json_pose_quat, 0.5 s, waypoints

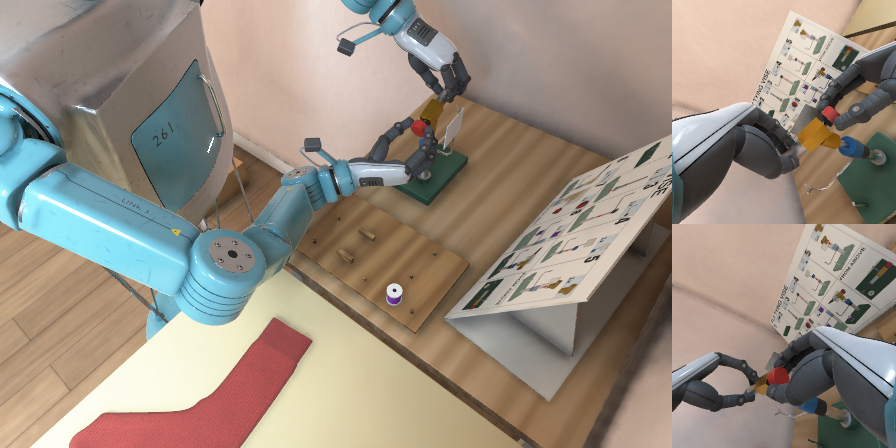R 515 144 958, 36 89 29, 93 -34 -12, 25, tips 15 25 125, 24 63 125, 6 67 126. L 544 220 990, 33 21 -92, -87 44 -21, 12, tips 15 -32 124, 23 -59 126, 6 -59 126. Base. Camera 607 -470 1507, -24 56 -79, 95 31 -7
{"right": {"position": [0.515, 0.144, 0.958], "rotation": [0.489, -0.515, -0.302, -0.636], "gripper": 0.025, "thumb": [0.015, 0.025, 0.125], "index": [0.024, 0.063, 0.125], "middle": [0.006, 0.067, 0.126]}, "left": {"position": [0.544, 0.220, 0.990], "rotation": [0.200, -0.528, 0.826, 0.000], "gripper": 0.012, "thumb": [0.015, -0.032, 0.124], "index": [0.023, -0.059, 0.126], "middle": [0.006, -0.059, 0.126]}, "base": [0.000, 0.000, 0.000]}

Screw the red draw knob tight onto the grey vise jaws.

{"right": {"position": [0.516, 0.145, 0.956], "rotation": [0.757, -0.597, 0.030, -0.262], "gripper": 0.008, "thumb": [0.016, 0.037, 0.122], "index": [0.023, 0.059, 0.124], "middle": [0.007, 0.060, 0.124]}, "left": {"gripper": 0.000, "thumb": [0.018, -0.049, 0.119], "index": [0.021, -0.048, 0.122], "middle": [0.006, -0.052, 0.123]}}
